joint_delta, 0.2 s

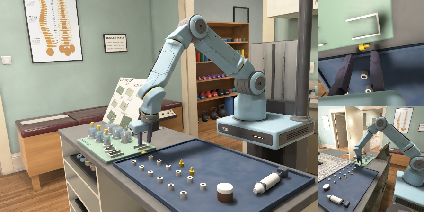R joints 8 47 10 95 -46 49 -79, 612 -64 61, 0 -26 -97, -100 -1 0, 31. Torso joints 520. Base. Camera 1108 762 373, -55 -81 -18, -82 57 -6

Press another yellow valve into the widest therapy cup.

R499521496498493475507500 B500500500
